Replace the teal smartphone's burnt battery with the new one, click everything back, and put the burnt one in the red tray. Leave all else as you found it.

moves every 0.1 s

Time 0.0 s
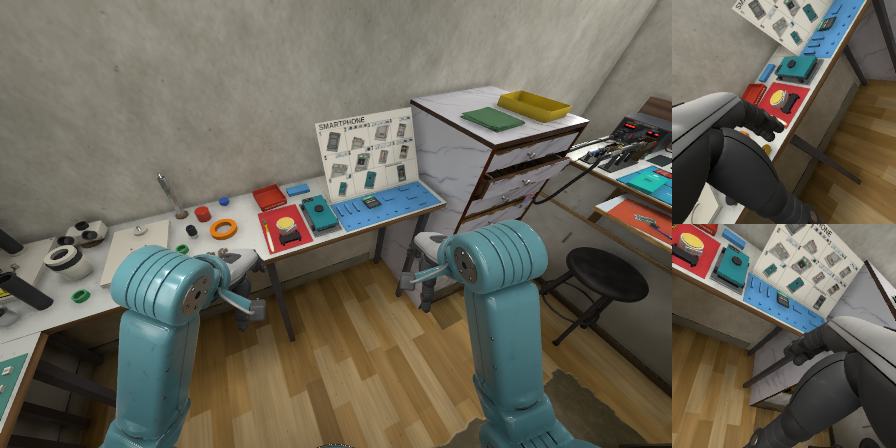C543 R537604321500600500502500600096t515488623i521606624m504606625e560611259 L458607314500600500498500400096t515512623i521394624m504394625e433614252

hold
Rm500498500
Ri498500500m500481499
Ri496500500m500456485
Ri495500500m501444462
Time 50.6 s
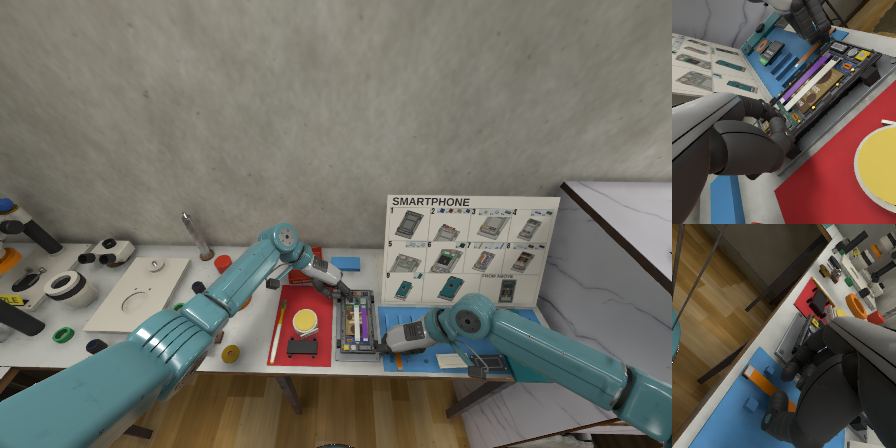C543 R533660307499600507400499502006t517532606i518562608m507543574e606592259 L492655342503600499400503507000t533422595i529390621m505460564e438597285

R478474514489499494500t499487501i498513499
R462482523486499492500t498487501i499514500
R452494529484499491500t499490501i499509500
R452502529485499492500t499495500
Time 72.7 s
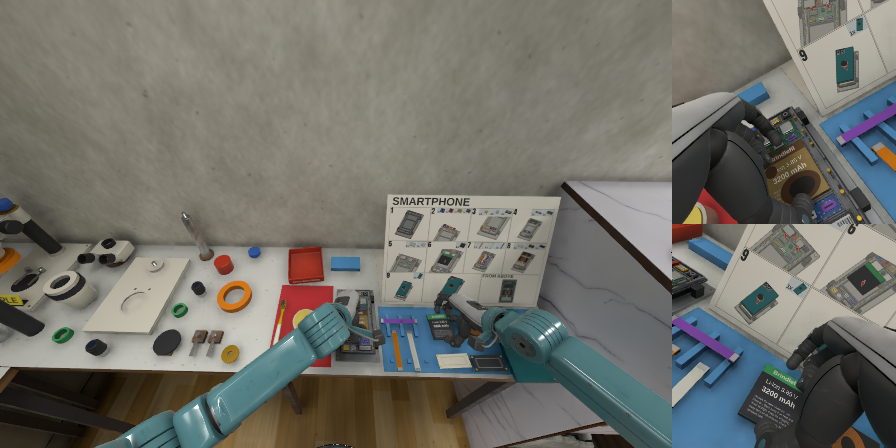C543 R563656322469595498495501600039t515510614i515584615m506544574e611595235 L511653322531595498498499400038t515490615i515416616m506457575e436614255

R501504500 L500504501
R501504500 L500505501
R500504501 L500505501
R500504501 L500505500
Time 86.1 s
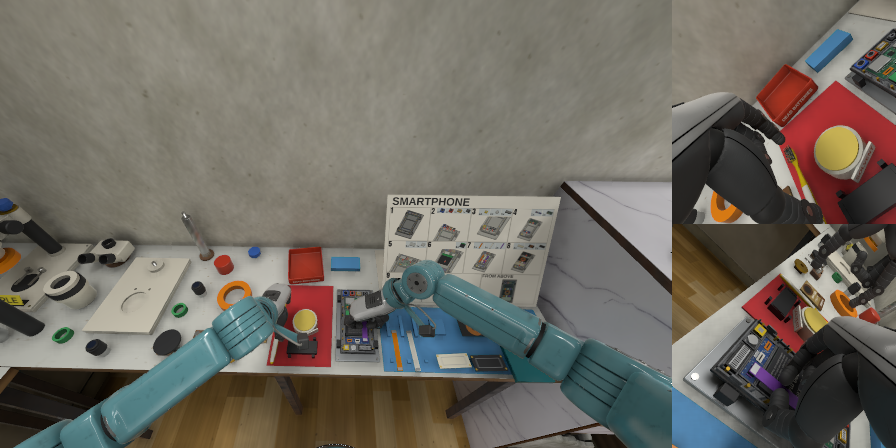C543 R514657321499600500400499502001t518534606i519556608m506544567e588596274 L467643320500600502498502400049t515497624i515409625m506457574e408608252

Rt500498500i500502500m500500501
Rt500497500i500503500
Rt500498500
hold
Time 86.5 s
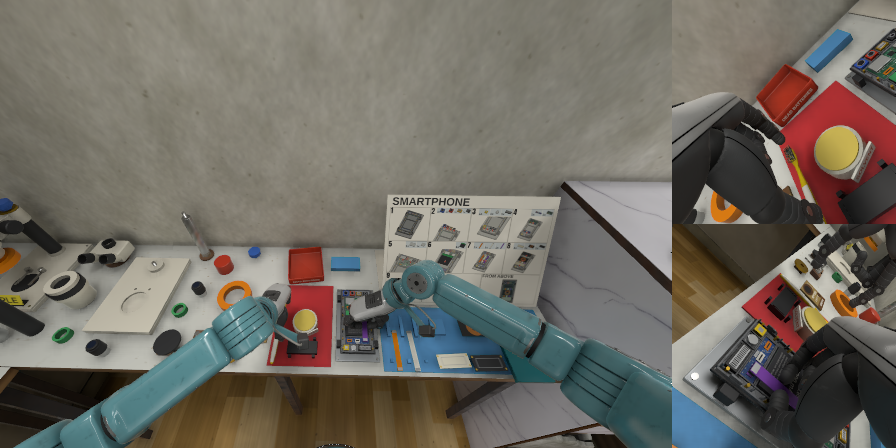C543 R514658321500600500400500502004t518533606i519558607m506544568e588596274 L467643320500600502498502400049t515497624i515409625m506457574e408608252

Rt500498501
Ri499501501
hold
Rt500498501
R501499500
R503493499t500498501
R507486496t500498501
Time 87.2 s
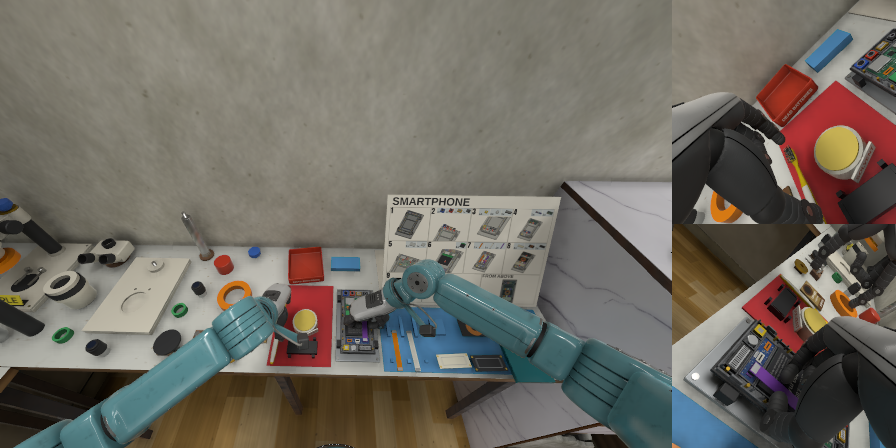C543 R515656320500600500400500502006t518531607i518559608m507544568e589595273 L467643320500600502498502400049t515497624i515409625m506457574e408608252

R519485491500499500500t500501500i500501500m500500502
R533489484i500503500m500500504 L502500500
R545495478500498500500i500502499m500500505 L508501501
R551500476m500499503 L517501501e513503508
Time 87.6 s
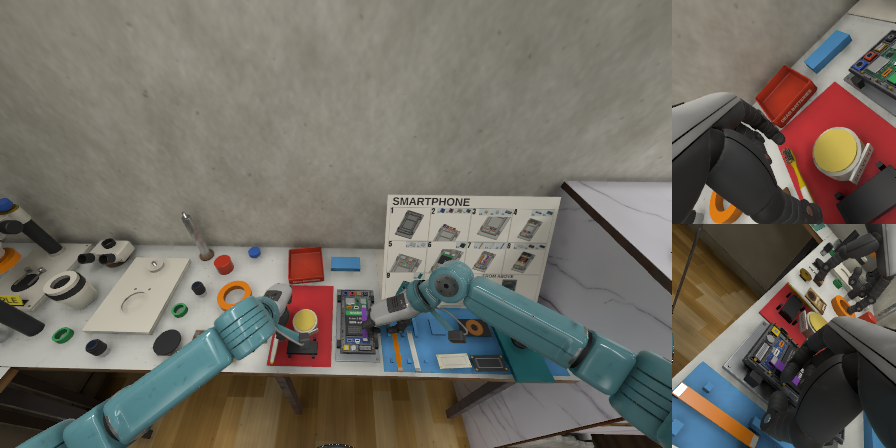C543 R528652314500600501400500501006t518532607i518562608m507543571e601591267 L469643320500600502498502400049t515497624i515409625m506457574e409609252

R546508478499498500500m500500503 L528501501499501501500
R536516483 L538502502
R520520491 L547503503500501500500
R508519496e500501498 L554503503
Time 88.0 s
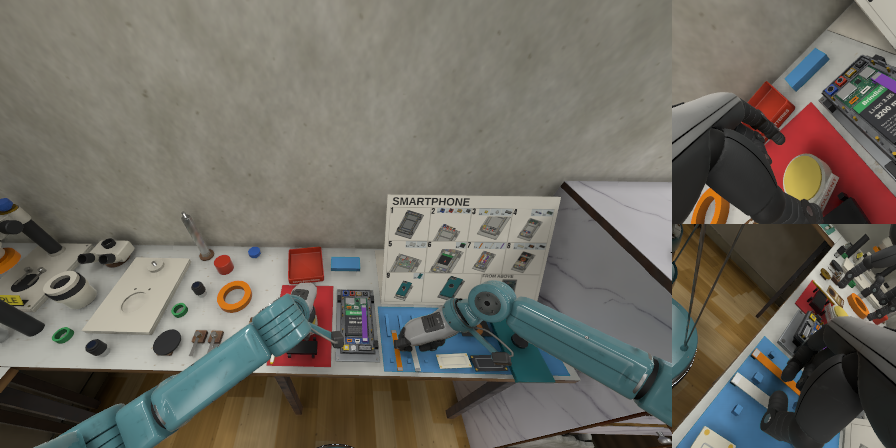C543 R543657307500600500400500499006t518532607i518562608m507543574e610588258 L484644321500600501497501400049t515497624i515409625m506457574e422611257

R501512499 L557503503
L557503503500501500500e548497513
L550505502e541495511
L541508502e530493512
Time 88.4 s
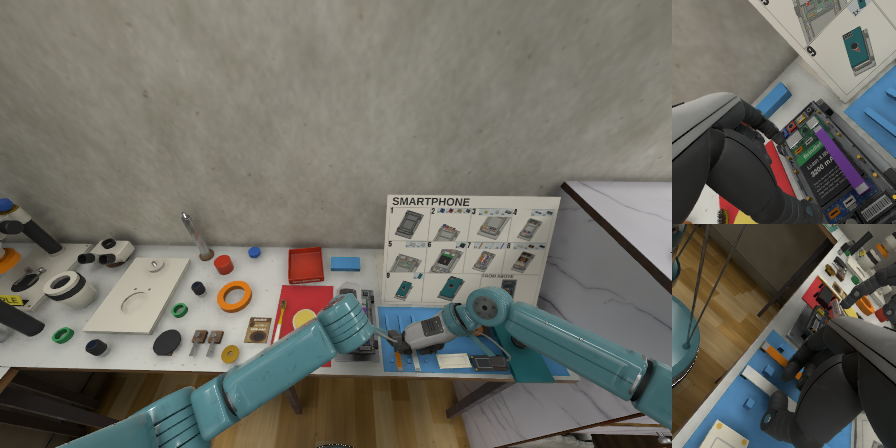C543 R544660307500600500400500499006t518532607i518562608m507543574e610589258 L508645322499600501496501400049t515497624i515409625m506457574e443611263

L525512501e514493512
R500500500 L512513500e502494511
L504509500
hold
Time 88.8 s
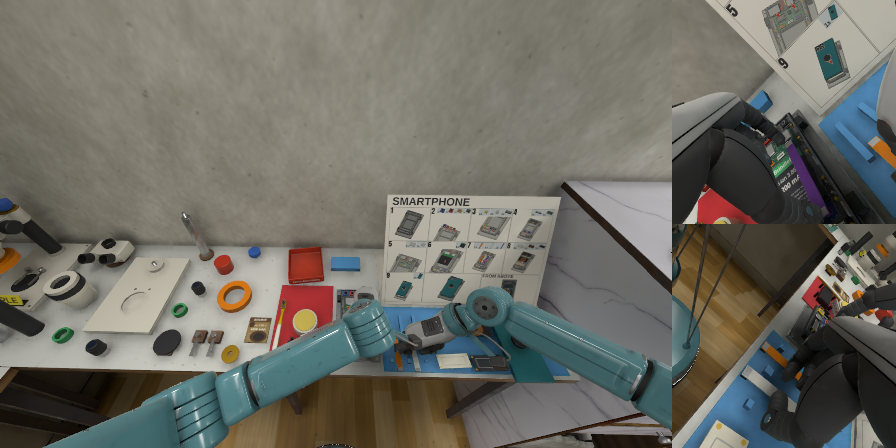C543 R544660307500600500400500499006t518532607i518562608m507543574e610589258 L515650322499600501496501400049t515497624i515409625m506457574e447608267

hold
hold
R500502500500499500500 L499503500
R500504500500498500500 L499505500
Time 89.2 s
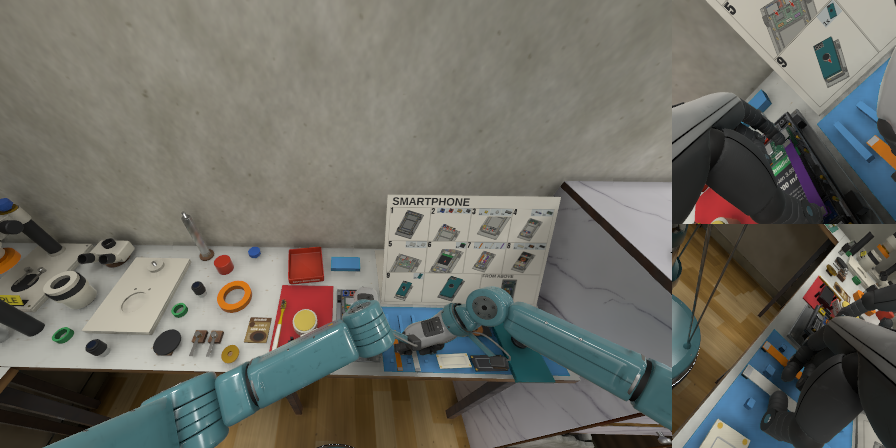C543 R544661307500600500400500498006t518532607i518562608m507543574e610589258 L515651322500600501496501400049t515497624i515409625m506457574e447608267

R499505500 L500506500
R499505501501499500500 L500506500
R500505500 L500504500501499500500e499499502
R500505500500499500500t500503500i500498500 L500503500501498500500e499498504
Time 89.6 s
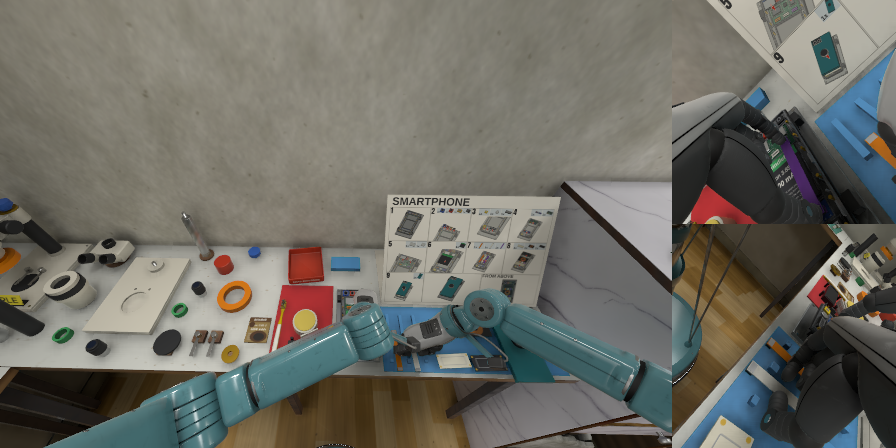C543 R543663307500600501400500496006t518532607i518562608m507543574e609590259 L515653323500600502497502400049t515497624i515409625m506457574e447608267

R500503500t500505500i500495500 L500505499500498500500e499499502
L499507499
Ri500495501 L499510499t501500500
Rt500498500i500499500 L499511499t501502500i500499500
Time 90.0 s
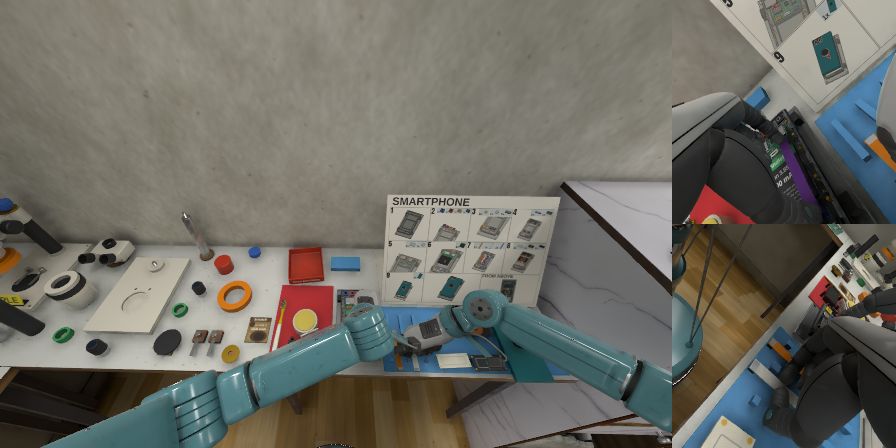C543 R543663307500600500400500496000t517536607i518558609m507543574e608590259 L515653323500600502498502400049t514497624i515409625m506457574e447608268

Rt500500498i500498498m500500498 L498506499
Rm500500497 L499499500t502502501i500498501
Rt500503499i500497499m500500497 L499492500
Rm500500497 L500487500t501503500
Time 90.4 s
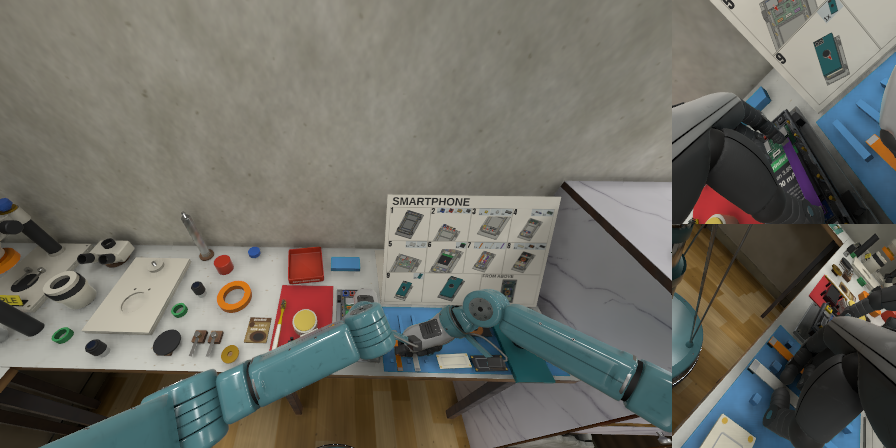C543 R543663307500600500400500496000t517535606i518557607m507543571e608590259 L515651322500600501498501400052t515499625i515407626m506457574e447608268

Rt500502500m500500497 L500490500t500501500
Rm500500497 L500496500
Rt501502499m500500497 Lt499499500
Lt500499500
R500500500 L499499500
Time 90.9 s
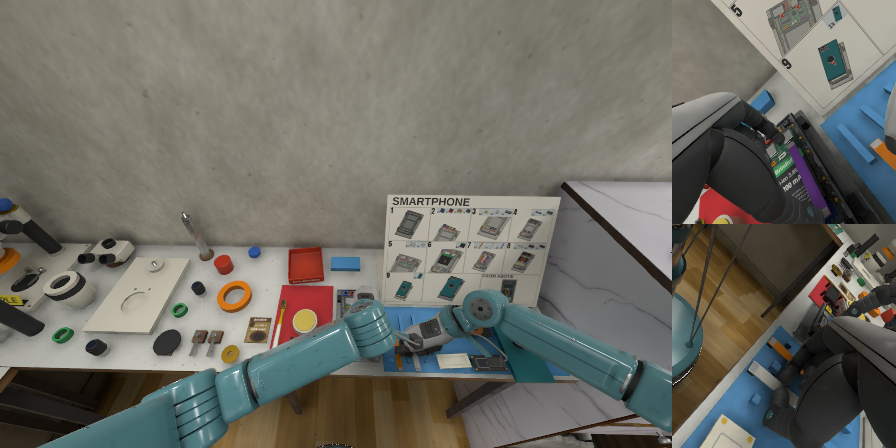C543 R543663307500600500400500496000t518535606i518557608m507543567e608590259 L515649322500600502498502400053t515499625i515407626m506457574e447608268

R500494500 L492493501t500498500i500502500
R499486501 L482488501
R493478503500501500500 L468490501t500501500i500498500
R485474506 L457494501t500496500i500502500m500500499e460502498
